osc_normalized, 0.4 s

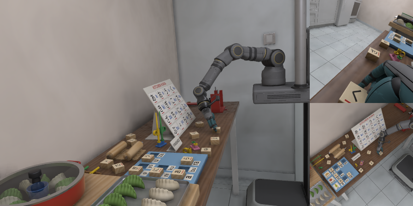R 354 416 22, -38 -2 -92, -5 100 0, 23, tips 13 13 105, 12 59 105, 6 37 62. Base. Camera 159 1656 404, 38 -91 -18, -93 -36 -10

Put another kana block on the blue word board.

[0.002, 0.001, 0.139, 0.000, 0.000, 0.000, 0.83, 0.005, 0.040, -0.009, 0.008, -0.033, -0.010, 0.000, 0.001, -0.022, 0.000, 0.000, 0.000]
